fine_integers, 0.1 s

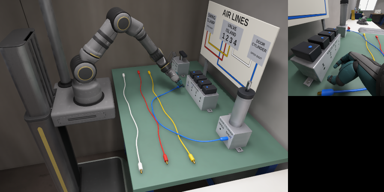R 570 58 54, 65 13 -74, -1 -98 -18, 16, tips 13 19 104, 13 60 105, 5 36 62. Base. Camera 154 -848 655, 17 80 -58, 98 -21 0
57049,5798,5398,-27881,1028,-10379,1587,1255,1943,10420,1302,5958,10531,487,3622,6212,0,0,0

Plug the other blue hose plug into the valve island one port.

55863,6510,5616,-27551,-966,-11079,1658,1266,1879,10422,1291,5999,10529,481,3615,6215,13,0,0
